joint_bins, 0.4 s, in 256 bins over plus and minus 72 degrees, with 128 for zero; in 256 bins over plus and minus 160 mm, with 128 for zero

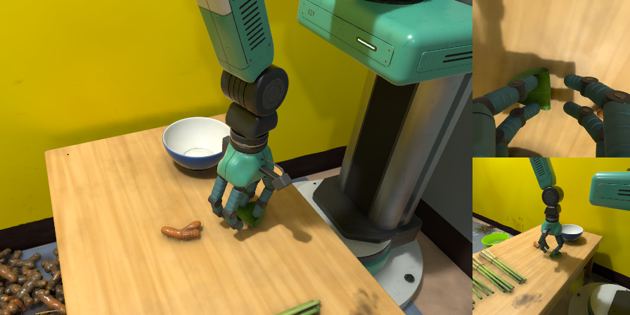R joints -19 69 134 0 -25 -1, 346 97 28, 3 1 -100, 94 34 3, 29, tips 18 -23 146, 18 23 147, -18 23 147, -18 -22 146. Torso joints 518. Camera 566 527 523, -34 -71 -61, -92 39 5

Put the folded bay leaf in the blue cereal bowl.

128 131 127 128 126 128 60 128 128 128 128 128 128 128 128 128 128 128 128 128
